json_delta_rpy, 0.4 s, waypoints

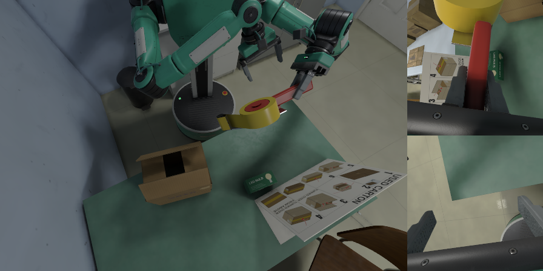R 477 186 1149, 24 43 -87, 28 -89 -36, 110. L 625 232 1180, 63 -48 -60, -72 -7 -69, 22. Base. Camera 943 -80 1658, -41 3 -91, 13 99 -3

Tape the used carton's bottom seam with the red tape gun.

{"right": {"position": {"x": 0.9, "y": -4.6, "z": 0.4}, "rotation": {"roll": 0.2, "pitch": 0.0, "yaw": 0.0}}, "left": {"position": {"x": 0.7, "y": -4.9, "z": 1.1}, "rotation": {"roll": -0.9, "pitch": -0.6, "yaw": 0.0}, "grip": 0.00}, "base": {"forward": 14.2, "left": -70.4, "turn_left": -0.1}}
